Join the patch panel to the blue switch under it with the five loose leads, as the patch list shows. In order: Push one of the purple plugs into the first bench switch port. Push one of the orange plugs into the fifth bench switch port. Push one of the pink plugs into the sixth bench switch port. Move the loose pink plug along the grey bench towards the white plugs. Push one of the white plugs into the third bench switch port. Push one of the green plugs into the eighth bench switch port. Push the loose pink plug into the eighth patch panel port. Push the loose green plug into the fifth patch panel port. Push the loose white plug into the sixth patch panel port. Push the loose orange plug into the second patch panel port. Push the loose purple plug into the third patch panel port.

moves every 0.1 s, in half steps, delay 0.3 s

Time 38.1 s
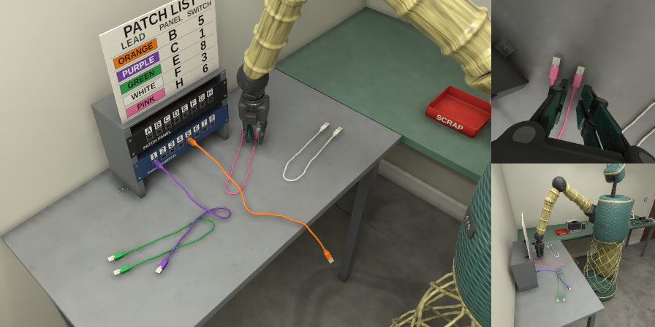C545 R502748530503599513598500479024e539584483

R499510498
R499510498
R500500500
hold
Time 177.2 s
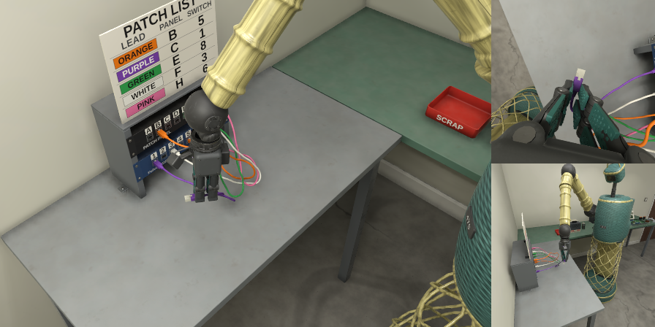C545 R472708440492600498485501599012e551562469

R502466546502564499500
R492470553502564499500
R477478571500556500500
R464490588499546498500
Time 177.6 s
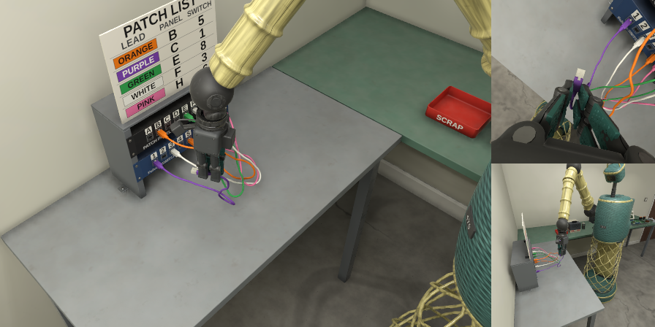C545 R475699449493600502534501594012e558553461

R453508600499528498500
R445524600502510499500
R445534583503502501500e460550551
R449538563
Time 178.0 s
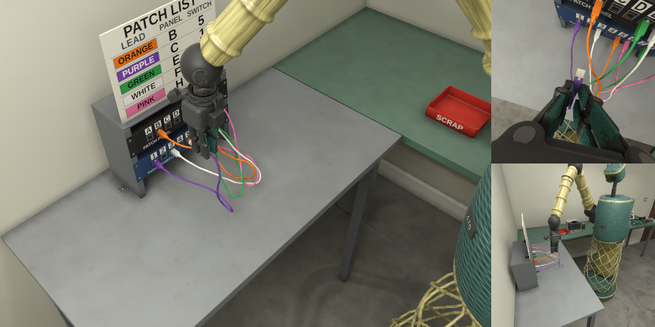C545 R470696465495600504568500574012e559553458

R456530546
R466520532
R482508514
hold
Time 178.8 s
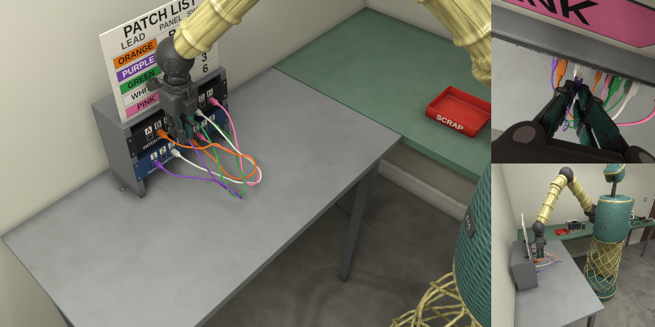C545 R455705485495600505569500572012e547567471

hold
hold
hold
hold
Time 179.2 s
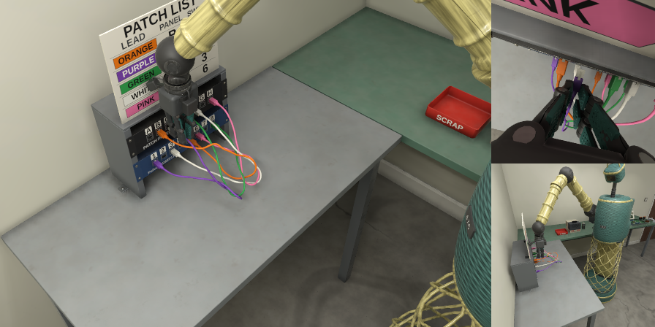C545 R455705485495600505569500572012e547567471

hold
R500500500
R498502501504500505500
R497506503507500508500
R495504504506500506500
R492500507
R489500510
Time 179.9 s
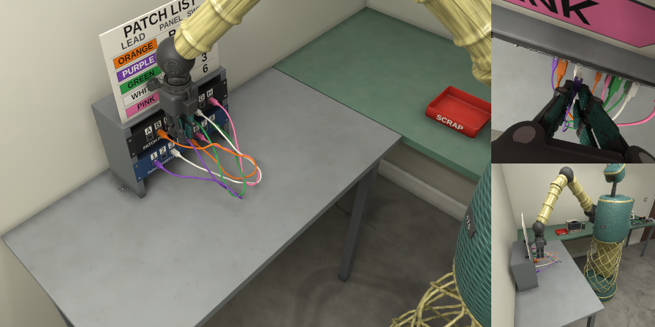C545 R454705486493600506569500572012e547567470

R489500512
R486502515
R484500516
R481500519
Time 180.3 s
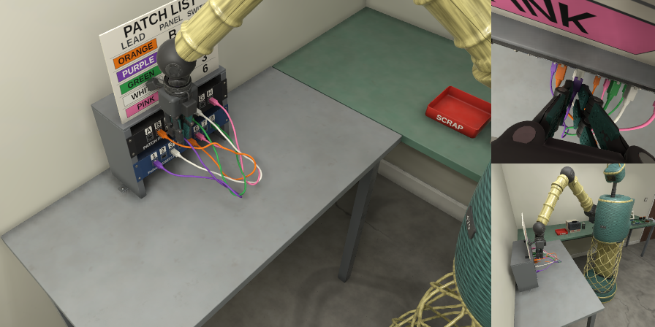C545 R453705487491599509569500572012e546567469

R478502522
R479502520
hold
hold
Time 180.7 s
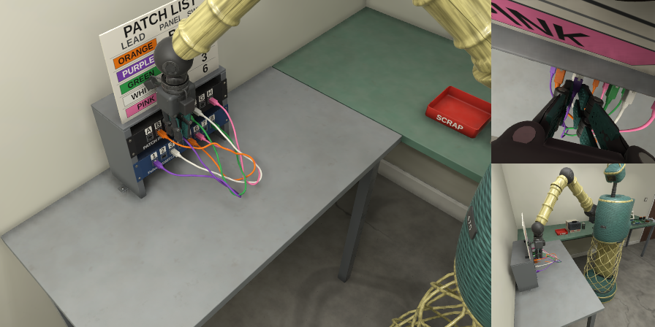C545 R452705488492599508569500572013e545569471

hold
R482504516
R481504519
hold
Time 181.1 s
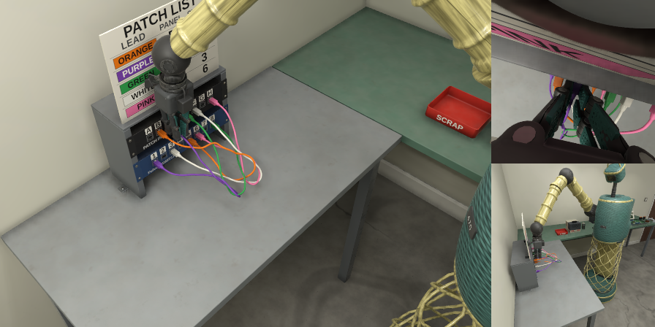C545 R451705489492599507569500572012e545570471

hold
hold
R492504509503500503510
R497504503
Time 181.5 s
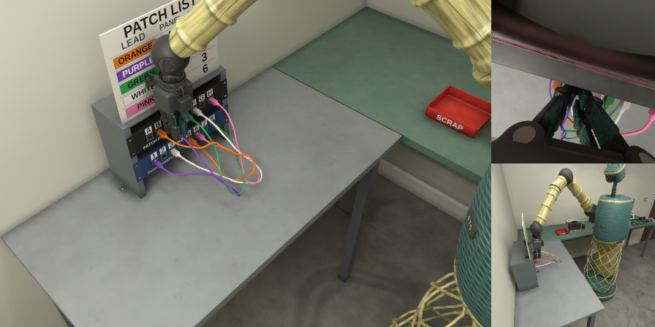C545 R450705490492599507569500572012e545570472

hold
R504496494
R509474489
R517458482501500504508
R535450465501500510500
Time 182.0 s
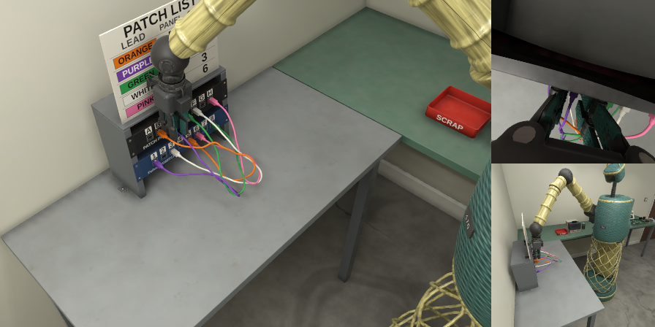C545 R450706490491599508569500572023e545570471

R554450446500500519525
R562454438499498536500
R563462435499498549523
R560470438501498554500
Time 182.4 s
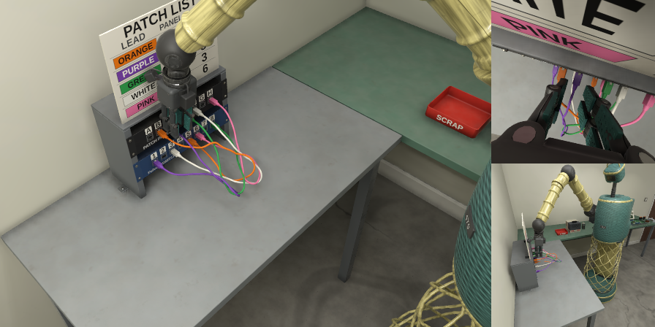C545 R454699486488599509569502572031e551562467

R556474441501498554500
R556476441499498549500
R553478445499498540500
R546482455500498525500e525482443
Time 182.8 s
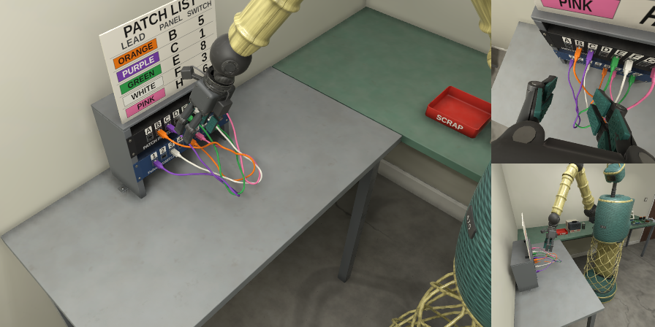C545 R467690473455589509564525573065e568546456

R533488466500500513500
R517494480
hold
hold
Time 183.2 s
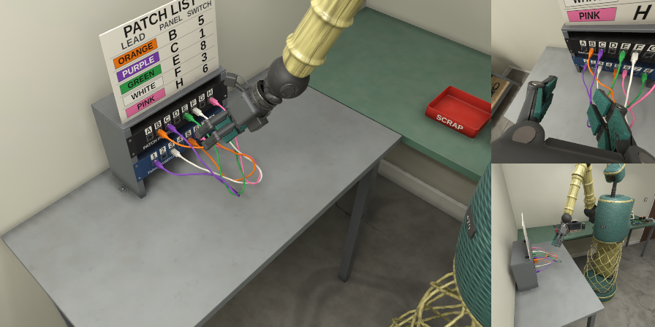C545 R479686461431572508553542574065e576539443

hold
R499498498
hold
R499498498
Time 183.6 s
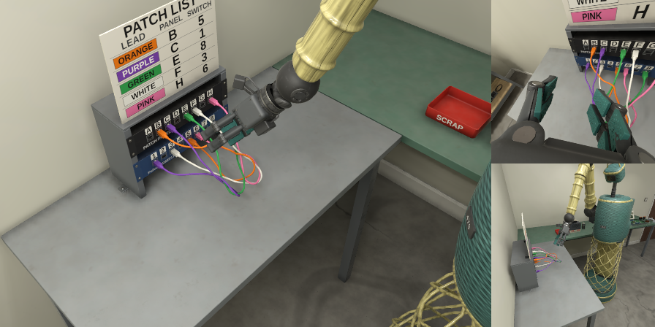C545 R481685459430571508552543574065e577539440

R499500498
hold
hold
hold
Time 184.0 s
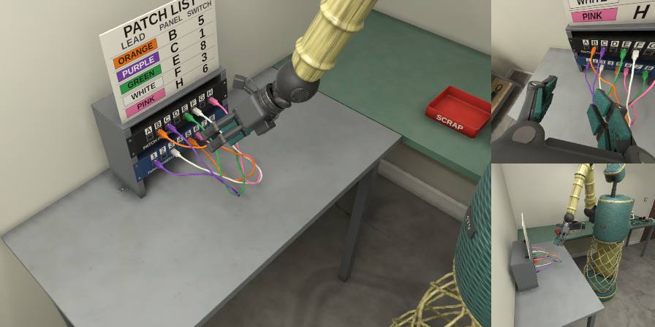C545 R481685459430571508552543574065e577538440

hold
hold
hold
hold
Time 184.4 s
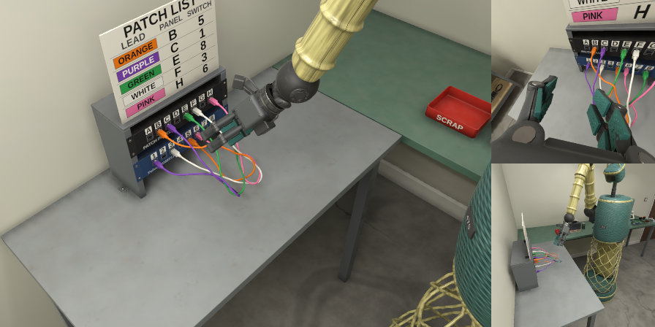C545 R481685458430571508552543574065e577538439

hold
hold
hold
hold
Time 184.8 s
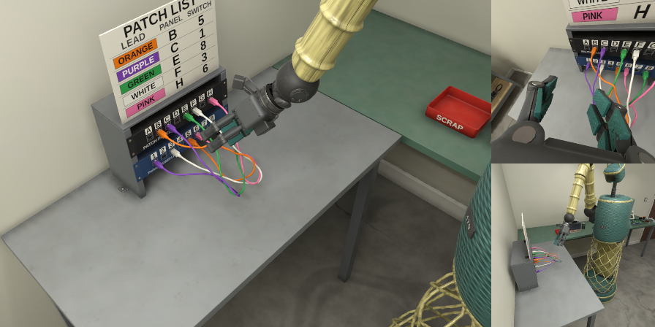C545 R481685458430571508552543574065e577538439

hold
hold
hold
hold
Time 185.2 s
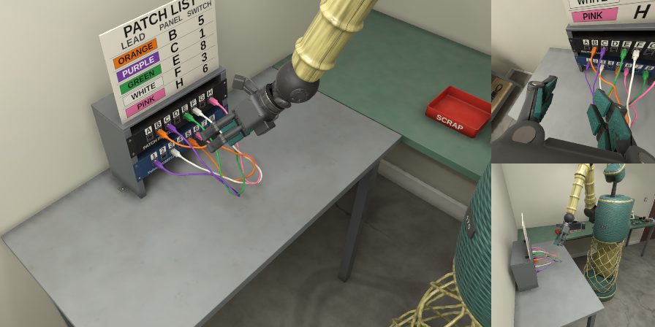C545 R481685458430571508552543574065e577538439

done
